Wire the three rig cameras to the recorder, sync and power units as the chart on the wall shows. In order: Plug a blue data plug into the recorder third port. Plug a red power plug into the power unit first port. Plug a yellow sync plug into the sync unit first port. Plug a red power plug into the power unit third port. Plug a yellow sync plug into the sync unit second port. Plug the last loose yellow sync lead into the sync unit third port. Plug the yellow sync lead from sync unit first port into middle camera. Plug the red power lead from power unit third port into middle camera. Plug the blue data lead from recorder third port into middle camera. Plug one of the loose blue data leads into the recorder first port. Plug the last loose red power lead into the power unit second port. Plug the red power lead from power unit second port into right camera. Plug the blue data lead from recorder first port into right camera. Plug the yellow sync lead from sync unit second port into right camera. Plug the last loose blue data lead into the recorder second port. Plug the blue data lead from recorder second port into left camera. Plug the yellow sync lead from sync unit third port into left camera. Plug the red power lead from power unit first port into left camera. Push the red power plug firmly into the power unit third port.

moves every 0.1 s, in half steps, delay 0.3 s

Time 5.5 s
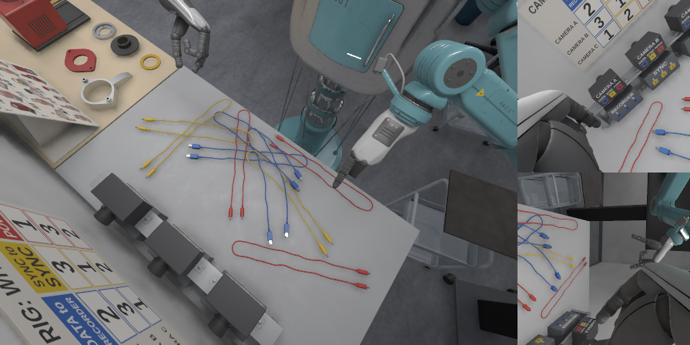C568 R458608359477572434595500467012t515527625i515566625m506543574e447573464 L548615301500600500562500578072t515512623i515394624m506456574e628592302

hold
R503496504
hold
hold
hold
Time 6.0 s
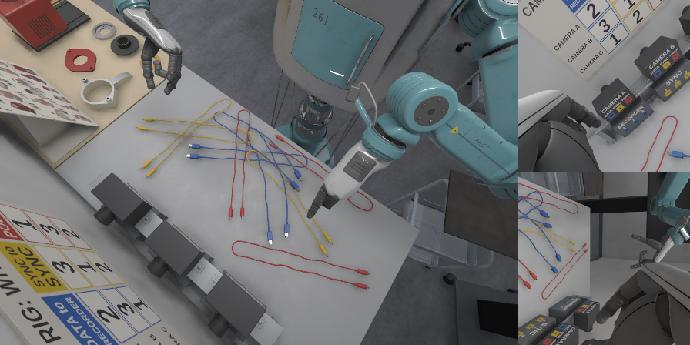C568 R444608344477572435594500467012t515527625i515566625m506543574e436573452 L534615286500600500563499578072t515512623i515394624m506456574e617592289

hold
hold
hold
hold
hold
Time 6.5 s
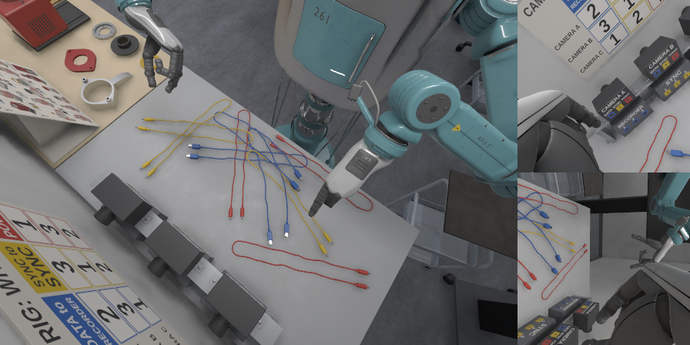C568 R445608345477572435594500467012t515527625i515566625m506543574e437573452 L535615287500600500563500578072t515512623i515394624m506456574e617592289

R500508500e500516500 L500508500e497512501
R500518500e501536498 L500518500e495530502
R500532500e499550497 L500530500e493546501
R498540499e499558497 L498540499e492554498
R498548499e499564497 L498550499e494560499
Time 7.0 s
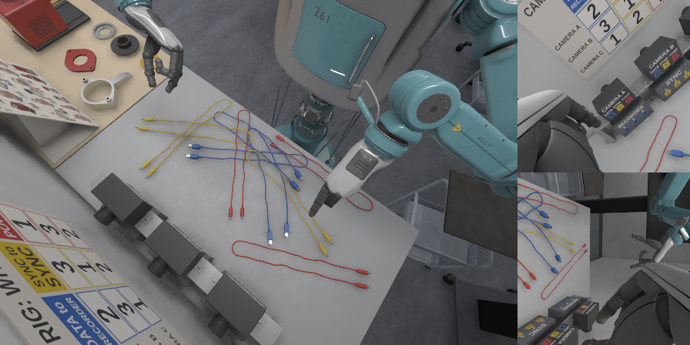C568 R445608345477572434594500467012t515527625i515566625m506543574e437574452 L535615287500600500563500578072t515512623i515394624m506456574e617593289

R500554500e499564497 L500554500e496560500
R501552498e499558497 L500552500501500498500e496558500
R500542500e497550496 L500542500e495550497
R500536500501500498500e496544498 L500536500e494546495
R500540500e496546498 L500540500e494548495
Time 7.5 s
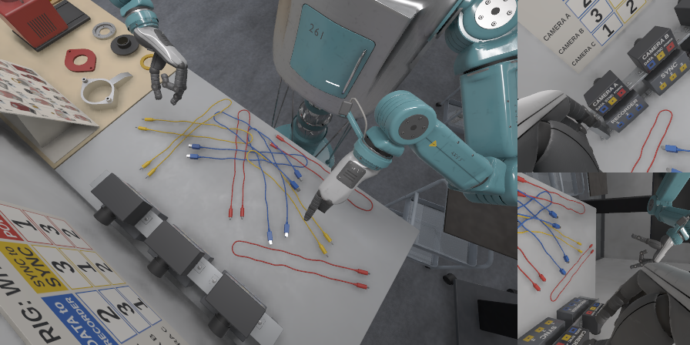C568 R445620344477572435594500467012t515527625i515566625m506543574e436590452 L535627287500600500563500578072t515512623i515394624m506456574e616608289

R500544500e496550498 L500544500e495550496
R500542500e496548498 L498540499e494548495
R500538500e496544498 L500536500e494546495
R500538500e496544498 L500540500e495548496
R500538500e496544498 L500540500e494548495
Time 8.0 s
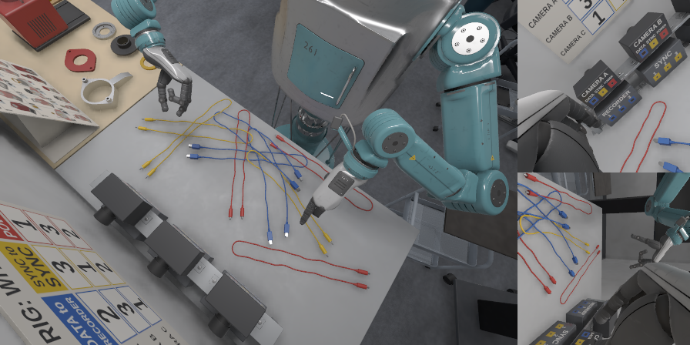C568 R445631344477572435594500467012t515527625i515566625m506543574e436603451 L535638286501600501563499578072t515512623i515394624m506456574e614621288

R500540500e496544498 L500540500e494548493
R500540500e496546498 L500538500e493548492
R500542500e496546498 L500542500e492550494
R500538500e496544500 L500538500e492550494
R500538500e496544500 L500538500e492550494
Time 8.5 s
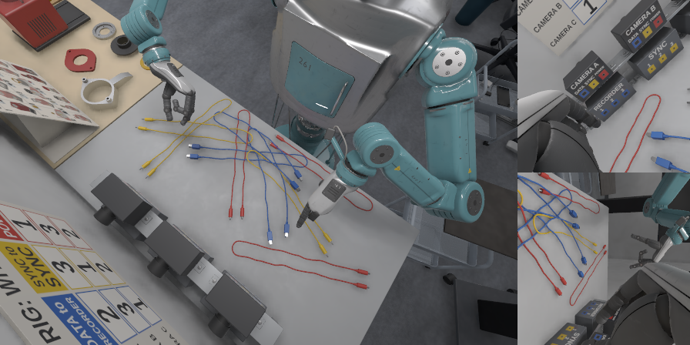C568 R445641344477572435594500467012t515527625i515566625m506543574e435615451 L535648286501600501563499578072t515512623i515394624m506456574e613634287

R500538500e496544500 L500538500e492550494
R500536500e496544500 L500536500e490548493
R500528500499500502500e496542500 L501530503e486546491
R501518503e496536498 L501518503499500502500e485538490
Re498522499 Le489522495
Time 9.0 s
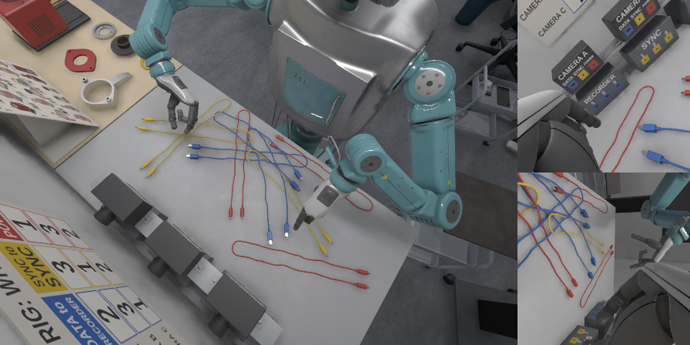C568 R445652344477572435594500467012t515527625i515566625m506543574e434627451 L535659286501600501563499578072t515512623i515394624m506456574e610647285

L500500500
hold
hold
hold
L494478495t500497501i500502501e490474484
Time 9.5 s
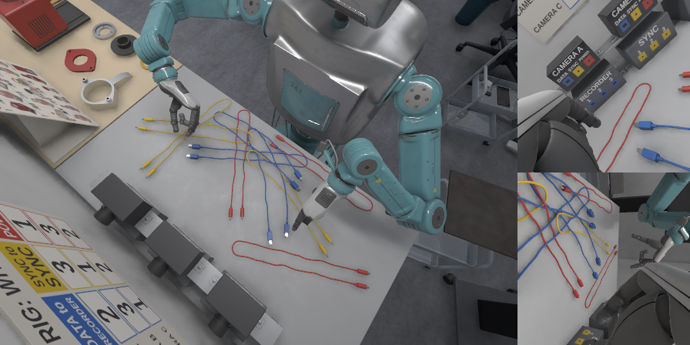C568 R445656345477572435594500467012t515527625i515566625m506543574e433634451 L535663287499600500563500578072t515512623i515394624m506456574e608655284

R500500500 L483456485t500492502i500508502e481448469
L457466464t500489501i500512501e476438467
L434492447t500488500i500511500e473446472
L434520444502506501500t500490500i500507499e482474487
L444538454504516502500t500489500i500508500
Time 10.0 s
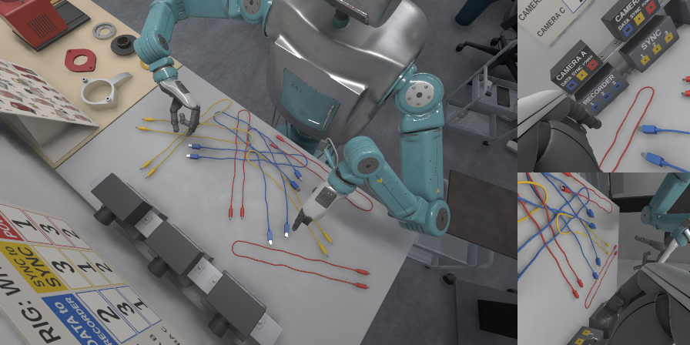C568 R445656345477572435594500467012t515527625i515566625m506543574e433634451 L533659285500600500563500578066t515509624i516399625m506456574e606649281

L459548465505530504500t500488500i500512500
L467554471508544506500t500489500i500511500
L471564473512556508500t500490500i500510500
L474572476512562508500t500491500i500512500
L480574482512560508500t500491500i500511500
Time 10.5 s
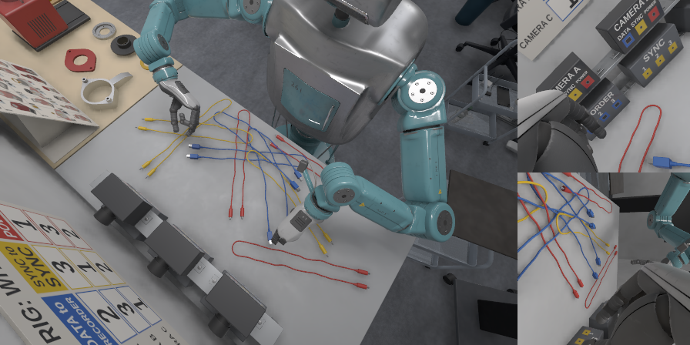C568 R445656345477572435594500467012t515527625i515566625m506543574e433634451 L518664273500600503571498570039t515491625i516416626m506456574e602644278

L486572487512556508500t500491500i500506500
L493562492508544506500t500495499i500507499
L495548496504530506500t502480494i503522493m500500498
L498528499503516504500t500498499i500503499m499500500
L500510500t499503501i498493501m500500501
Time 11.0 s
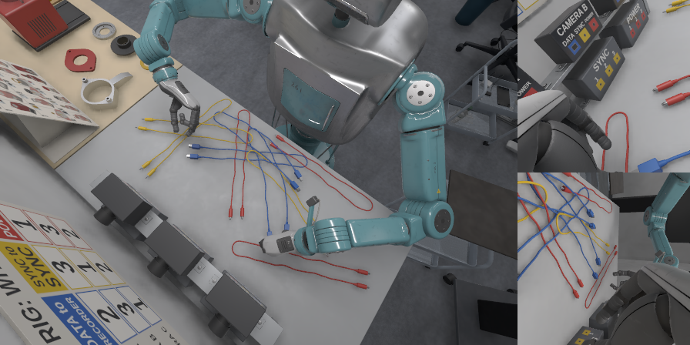C568 R445656345477572435594500467012t515527625i515566625m506543574e433634451 L512681268499599515597497525017t515476625i516432626m506456574e605649280

Li498488503m500500501
hold
L502504501
L501518507
L498532513498502499500
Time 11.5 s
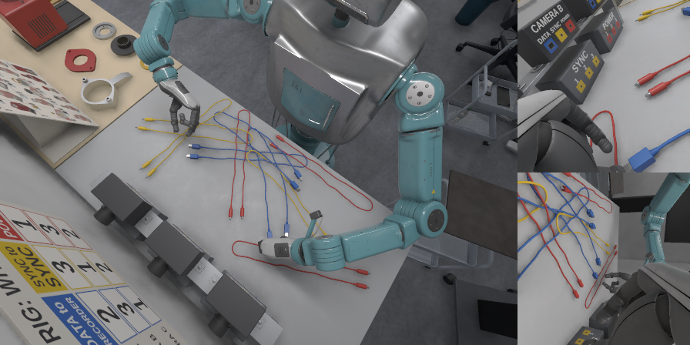C568 R445656345477572435594500467012t515527625i515566625m506543574e433634451 L512688268498598518599500511009t515471624i516437625m506456574e604651281

L499536511
L501530503
L500522500
L498514499
hold
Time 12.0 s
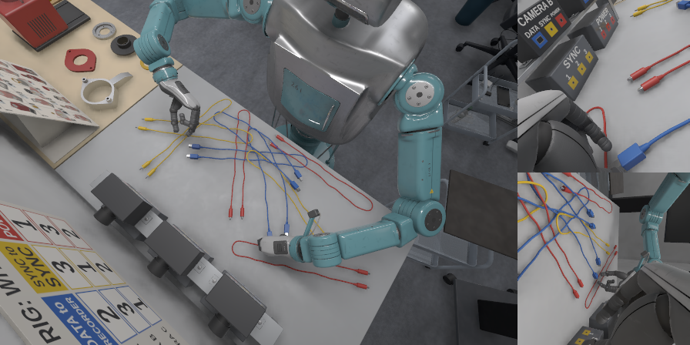C568 R445656345477572435594500467012t515527625i515566625m506543574e433634451 L512693270499599517599499510012t515473624i515434625m506456574e604653283

L500502500
hold
hold
L500500509
L499500515
L499500511
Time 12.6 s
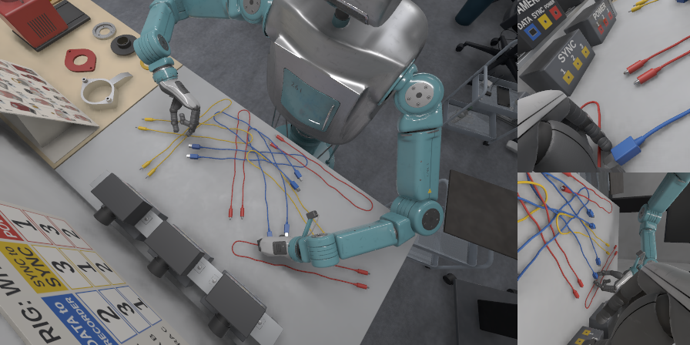C568 R445656345477572435594500467012t515527625i515566625m506543574e433634451 L512697270499599517599499510012t515473624i515434625m506456574e604655283

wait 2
Lt500497500i499502500
Lt500495500i500504500
Li500504500
Lt500496500i500505500
Lt500496500i500504500
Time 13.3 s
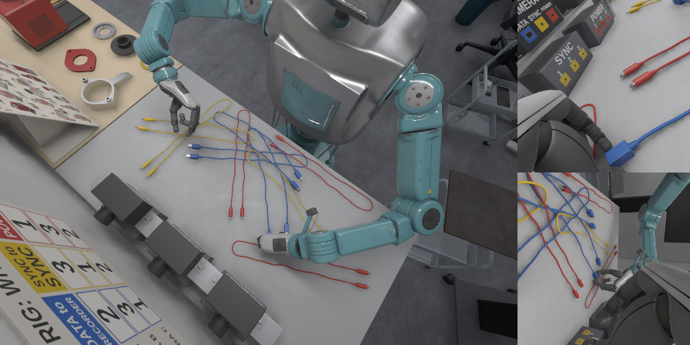C568 R445656345477572435594500467012t515527625i515566625m506543574e433634451 L511697272499599517599499510012t515472624i515434625m506456574e605655284

Lt500496500i501505500
Lt501497499i501504499
Lt501488496i502513495m500500498
Lt502479492i503521491m500500497
Lt502477490i504522490m500500497
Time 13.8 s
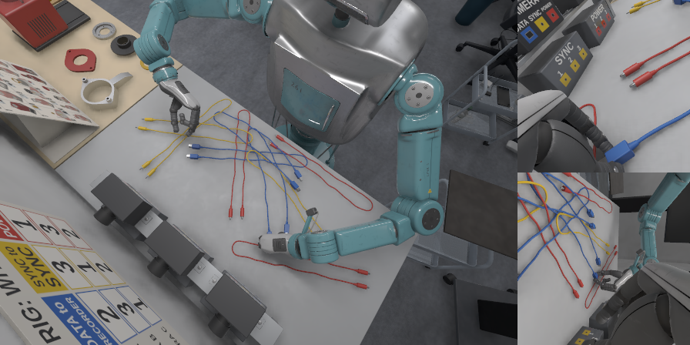C568 R445656345477572435594500467012t515527625i515566625m506543574e433634451 L511696272499599517599499510003t515467625i516440626m506456574e605655284

Lt502476490i504522490m500500497
Lt503477491m500500497
Li503523490m500500497
Lm500500497
hold
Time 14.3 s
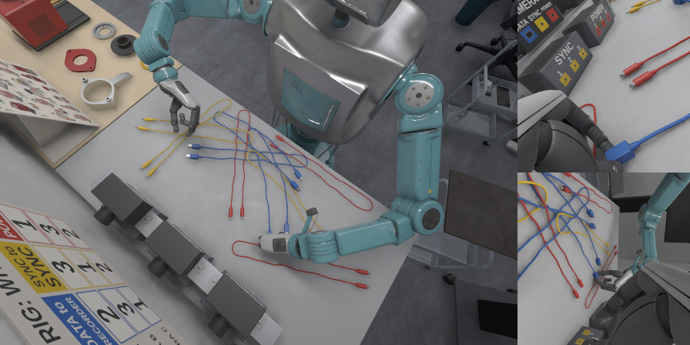C568 R445656345477572435594500467012t515527625i515566625m506543574e433634451 L511697272499599517599499510001t515465623i518441625m506456570e605655284

Lt505478491m500500497
hold
Lt506478491m500500497
hold
L500496500
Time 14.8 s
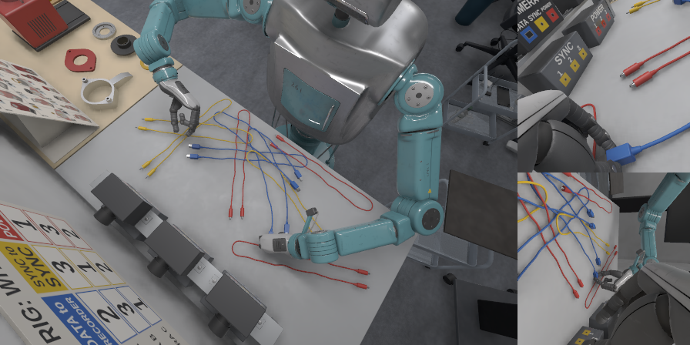C568 R445656345477572435594500467012t515527625i515566625m506543574e433634451 L511697272499599517599499510001t514465623i519442625m506456566e605655284

L500492500t506478491m500499499
L500484500
L500474500
L500464500
L500462500
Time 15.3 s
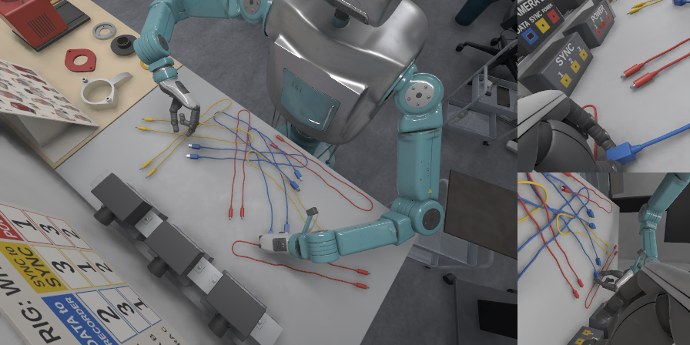C568 R445656345477572435594500467012t515527625i515566625m506543574e433634451 L511695272499599517599499510001t515465624i519441625m506456563e605655284

L500476500t507478491
hold
hold
hold
hold
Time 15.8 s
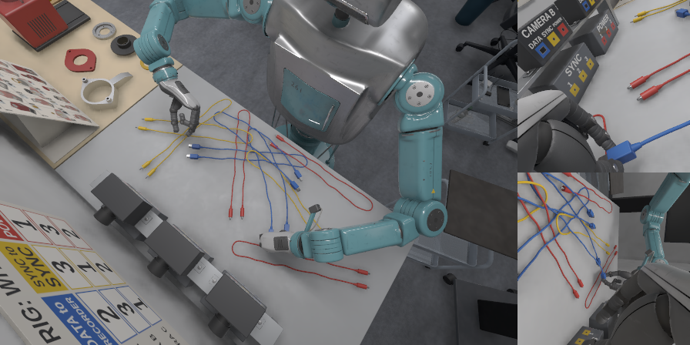C568 R445656345477572435594500467012t515527625i515566625m506543574e433634451 L511688272499599517599500510001t516465624i519441625m506455563e605652282

hold
R519500489499496497500t500498500i500502500 L497486507499500506500t503473488i502527486
R538500476497492492500 L494474517498498513500t504465482i504535479
R554502466492482483500 L493472528495494524500t505464481i506536479
R563504461490470475500 L489472537492490536500t504463480
